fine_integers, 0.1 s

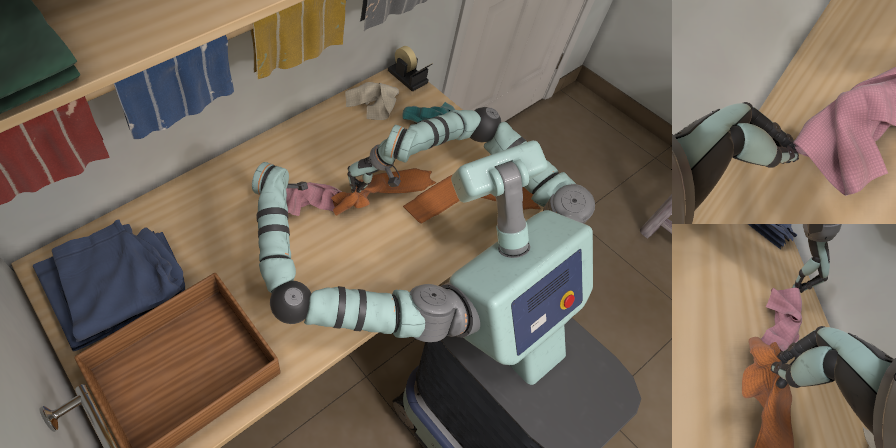R 556 119 882, -5 -5 -100, 76 64 -7, 0, tips 19 44 101, 19 55 108, 4 31 99. L 697 311 862, 2 -1 -100, -96 29 -2, 0, tips 11 -33 105, 19 -41 105, 4 -34 103. Base. Camera -118 731 2052, 44 -35 -83, -60 -80 2
55557,11854,88183,-13170,-28203,1017,0,1883,4416,10119,1949,5510,10833,419,3116,9910,69747,31137,86217,-18632,25164,-221,0,1144,-3289,10511,1850,-4073,10509,384,-3409,10337,0,0,0

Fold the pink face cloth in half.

55316,13022,87410,-12822,-28427,750,0,1759,6693,8577,1444,1817,9166,443,3063,9881,69264,33721,86913,-19075,24844,-221,52,1792,-6832,8407,1400,-1688,9139,450,-2687,9769,6,9,5
